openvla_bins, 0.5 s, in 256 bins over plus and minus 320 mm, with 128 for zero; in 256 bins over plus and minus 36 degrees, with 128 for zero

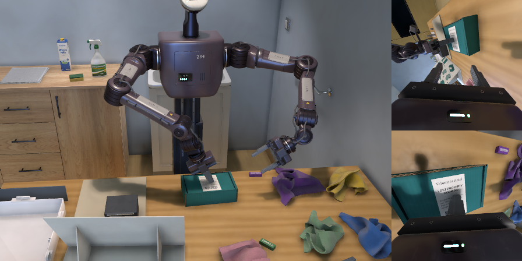R 62 206 1698, 41 77 49, 90 -44 -7, 0. L 257 131 1648, -86 51 6, 51 84 18, 69. Base. Camera 1067, 1 -88 -48

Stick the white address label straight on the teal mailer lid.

130 128 115 128 128 128 0 128 128 128 129 127 127 161 128 128 128
